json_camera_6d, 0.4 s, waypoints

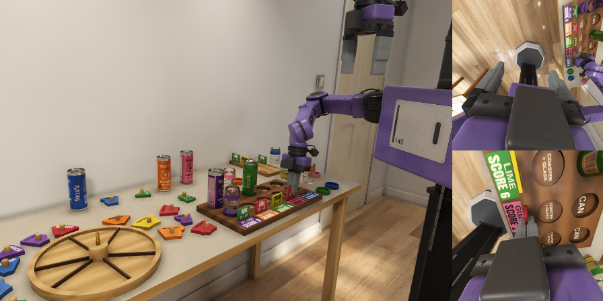R 236 136 1155, -10 98 17, -69 -20 70, 5. L 295 -178 703, -4 97 25, -24 -25 94, 94. Base. Camera 466, 4 -97 -25
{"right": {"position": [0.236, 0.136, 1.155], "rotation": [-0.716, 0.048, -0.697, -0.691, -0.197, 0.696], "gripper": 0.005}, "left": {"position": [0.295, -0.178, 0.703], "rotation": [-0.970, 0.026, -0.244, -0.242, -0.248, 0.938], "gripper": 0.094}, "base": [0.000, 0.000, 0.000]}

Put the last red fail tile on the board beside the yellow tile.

{"right": {"position": [0.233, 0.147, 1.154], "rotation": [-0.723, 0.139, -0.677, -0.690, -0.198, 0.696], "gripper": 0.004}, "left": {"position": [0.295, -0.178, 0.703], "rotation": [-0.969, 0.025, -0.244, -0.242, -0.248, 0.938], "gripper": 0.094}, "base": [0.000, 0.000, 0.000]}
